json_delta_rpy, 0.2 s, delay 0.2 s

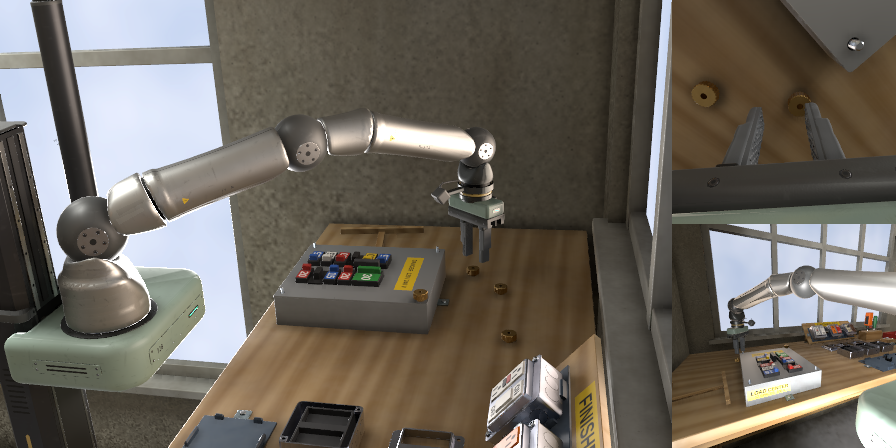R 638 408 58, 0 0 -100, -76 65 1, 36. Camera 779 -1079 703, -26 90 -36, 97 25 -7

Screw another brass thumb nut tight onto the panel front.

{"arm": {"position": {"x": -1.7, "y": 2.7, "z": -3.0}, "rotation": {"roll": -0.1, "pitch": 0.0, "yaw": 3.6}}}
